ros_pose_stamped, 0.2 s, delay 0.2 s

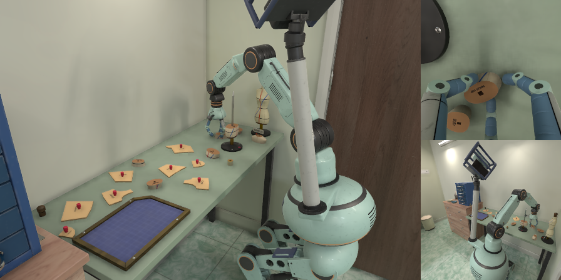R 508 -193 23, -4 -3 -100, 93 -36 -2, 46, tips 0 -32 147, 26 15 146, -27 16 147. Base. Camera -318 1100 631, 52 -76 -39, -83 -56 0
pose: {position: {x: 0.5084, y: -0.1931, z: 0.0230}, orientation: {x: 0.824, y: 0.566, z: -0.023, w: 0.002}}
gripper: {position: 0.0464}
thumb: {thumb_x: 0.0000, thumb_y: -0.0317, thumb_z: 0.1467}
index: {index_x: 0.0260, index_y: 0.0150, index_z: 0.1464}
middle: {middle_x: -0.0274, middle_y: 0.0164, middle_z: 0.1467}
base: {forward: 0.0000, left: 0.0000, turn_left: 0.000}

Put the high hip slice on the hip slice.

pose: {position: {x: 0.5081, y: -0.1928, z: 0.0211}, orientation: {x: 0.824, y: 0.566, z: -0.023, w: 0.002}}
gripper: {position: 0.0263}
thumb: {thumb_x: 0.0000, thumb_y: -0.0223, thumb_z: 0.1442}
index: {index_x: 0.0159, index_y: 0.0094, index_z: 0.1432}
middle: {middle_x: -0.0161, middle_y: 0.0083, middle_z: 0.1425}
